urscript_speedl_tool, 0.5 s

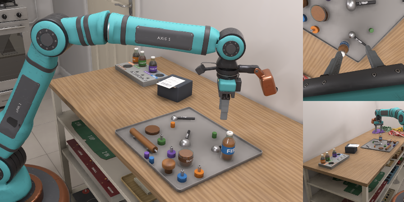R 234 524 1000, 0 100 0, 12 0 99, 60. Base. Camera 680, 0 44 90, 100 0 0

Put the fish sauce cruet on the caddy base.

speedl(in_tool([-0.021, -0.042, 0.041, 0.00, 0.00, 0.00]), a=5)
rq_move(117)
set_base([0.000, 0.000, 0.000])
